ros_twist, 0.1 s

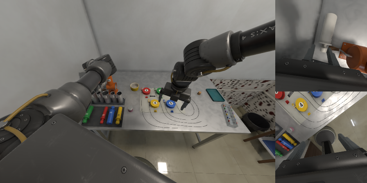R 457 -1 306, 0 0 -100, 0 -100 0, 110. L 531 670 89, 18 30 -94, 41 -89 -21, 40. Base. Camera 122 36 719, 60 29 -74, 44 -90 0

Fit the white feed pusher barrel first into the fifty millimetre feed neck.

right_twist: {linear: {x: 0.000, y: 0.000, z: 0.000}, angular: {x: 0.00, y: 0.00, z: 0.00}}
right_gripper: {position: 0.110}
left_twist: {linear: {x: -0.005, y: -0.003, z: -0.017}, angular: {x: 0.00, y: 0.00, z: 0.00}}
left_gripper: {position: 0.040}
cmd_vel: {linear: {x: 0.000, y: 0.000}, angular: {z: 0.00}}
